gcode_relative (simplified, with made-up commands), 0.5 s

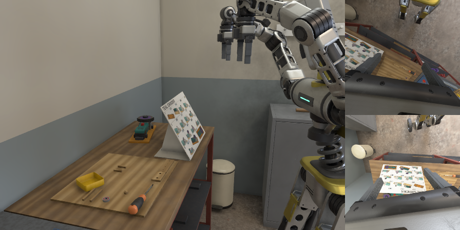R 338 -410 489, 0 0 -100, 0 100 0, 110. L 334 -66 504, 0 0 -100, 0 100 0, 110. Base. Camera 599 999 584, 1 -96 -27, -100 -1 -1

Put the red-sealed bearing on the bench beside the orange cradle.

T1 G91 G1 X0.5 Y0.7 Z-0.5
T2 G91 G1 X0.3 Y1.1 Z0.2
M100 (base) 91.4 11.5 15.0
